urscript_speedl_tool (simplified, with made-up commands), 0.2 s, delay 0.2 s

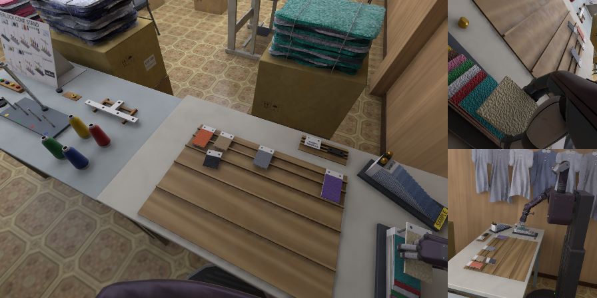R 484 572 73, 24 97 9, -88 18 44, 49, tips 13 9 105, 20 72 105, 5 70 105, -8 34 52, -18 34 47. Base. Head 15 54. Camera 1437, 0 81 58, 100 0 0

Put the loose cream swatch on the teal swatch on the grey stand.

speedl(in_tool([0.012, 0.014, 0.054, 0.00, 0.00, 0.00]), a=5)
rq_move(147)
set_thumb([0.004, 0.019, -0.005])
set_index([0.000, -0.007, 0.000])
set_middle([0.000, -0.011, 0.000])
set_ring([0.000, 0.000, 0.000])
set_little([0.000, 0.000, 0.000])
set_base([0.000, 0.000, 0.00])
set_head([0.00, 0.00])
